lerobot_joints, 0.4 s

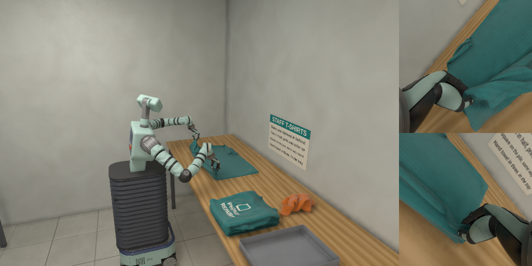R joints 43 46 -21 108 81 -117 79, 526 -243 68, -19 0 -98, 98 -1 -19, 1, tips 14 36 103, 18 49 105, 4 49 104. L joints 59 68 -37 108 95 -101 78, 534 275 136, -19 0 -98, -98 0 19, 0, tips 13 -35 103, 17 -48 105, 4 -47 104. Torso joints 205. Base. Camera -120 -1958 960, 28 91 -31, 95 -30 -1
{"right_j1.pos": 42.7, "right_j2.pos": 45.6, "right_j3.pos": -20.5, "right_j4.pos": 108.4, "right_j5.pos": 80.8, "right_j6.pos": -117.5, "right_j7.pos": 78.7, "right_grip.pos": 1, "right_thumb_x.pos": 13.6, "right_thumb_y.pos": 35.8, "right_thumb_z.pos": 103.2, "right_index_x.pos": 17.7, "right_index_y.pos": 48.9, "right_index_z.pos": 104.8, "right_middle_x.pos": 3.6, "right_middle_y.pos": 48.9, "right_middle_z.pos": 104.3, "left_j1.pos": 58.6, "left_j2.pos": 68.3, "left_j3.pos": -37.4, "left_j4.pos": 107.9, "left_j5.pos": 95.2, "left_j6.pos": -100.9, "left_j7.pos": 78.0, "left_grip.pos": 0, "left_thumb_x.pos": 13.3, "left_thumb_y.pos": -34.5, "left_thumb_z.pos": 103.1, "left_index_x.pos": 17.2, "left_index_y.pos": -47.9, "left_index_z.pos": 104.8, "left_middle_x.pos": 3.8, "left_middle_y.pos": -46.9, "left_middle_z.pos": 104.0, "t1.pos": 205.3, "forward.pos": 0.0, "left.pos": 0.0, "turn_left.pos": 0.0}

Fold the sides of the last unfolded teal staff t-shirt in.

{"right_j1.pos": 46.4, "right_j2.pos": 43.7, "right_j3.pos": -21.5, "right_j4.pos": 100.6, "right_j5.pos": 81.3, "right_j6.pos": -116.5, "right_j7.pos": 75.0, "right_grip.pos": 0, "right_thumb_x.pos": 14.7, "right_thumb_y.pos": 51.8, "right_thumb_z.pos": 96.1, "right_index_x.pos": 17.0, "right_index_y.pos": 36.9, "right_index_z.pos": 99.8, "right_middle_x.pos": 3.8, "right_middle_y.pos": 45.6, "right_middle_z.pos": 103.0, "left_j1.pos": 63.7, "left_j2.pos": 60.2, "left_j3.pos": -39.8, "left_j4.pos": 92.5, "left_j5.pos": 94.2, "left_j6.pos": -101.2, "left_j7.pos": 70.0, "left_grip.pos": 0, "left_thumb_x.pos": 15.3, "left_thumb_y.pos": -49.9, "left_thumb_z.pos": 96.7, "left_index_x.pos": 16.5, "left_index_y.pos": -36.6, "left_index_z.pos": 100.4, "left_middle_x.pos": 3.9, "left_middle_y.pos": -43.1, "left_middle_z.pos": 102.1, "t1.pos": 205.3, "forward.pos": -0.1, "left.pos": 0.0, "turn_left.pos": 0.0}
